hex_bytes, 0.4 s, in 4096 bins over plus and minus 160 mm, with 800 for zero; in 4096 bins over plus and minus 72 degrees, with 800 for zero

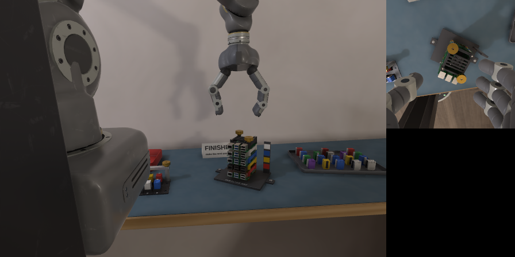R 131 88 632, 0 100 -1, 98 0 -20, 86, tips 0 -57 176, 30 52 178, 0 52 178, -30 52 178. Base. Camera 310, -1 23 97, 100 4 0

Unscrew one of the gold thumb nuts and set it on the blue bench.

7D483583C7FF7FCD41714800827800800817800800817800800817800800800800
